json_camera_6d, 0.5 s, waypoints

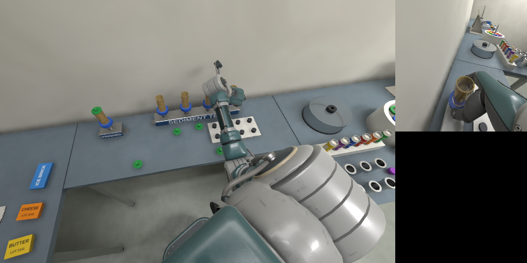R 164 -158 827, -2 12 99, 100 -2 3, 46, tips 16 13 125, 24 73 125, 6 74 125, -9 41 57, -21 40 53. Base. Head -38 58. Camera 710, 0 -53 -85
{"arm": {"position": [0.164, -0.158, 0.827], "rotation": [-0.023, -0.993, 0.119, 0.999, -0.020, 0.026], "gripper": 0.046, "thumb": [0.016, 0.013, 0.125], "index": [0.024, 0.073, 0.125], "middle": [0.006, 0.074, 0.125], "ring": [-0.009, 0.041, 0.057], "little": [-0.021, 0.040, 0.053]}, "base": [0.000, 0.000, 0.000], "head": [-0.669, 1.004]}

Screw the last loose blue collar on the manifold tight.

{"arm": {"position": [0.163, -0.158, 0.827], "rotation": [0.146, -0.982, 0.117, 0.987, 0.137, -0.078], "gripper": 0.032, "thumb": [0.015, 0.031, 0.122], "index": [0.023, 0.066, 0.124], "middle": [0.006, 0.067, 0.123], "ring": [-0.010, 0.043, 0.056], "little": [-0.022, 0.042, 0.051]}, "base": [0.000, 0.000, 0.000], "head": [-0.668, 1.004]}
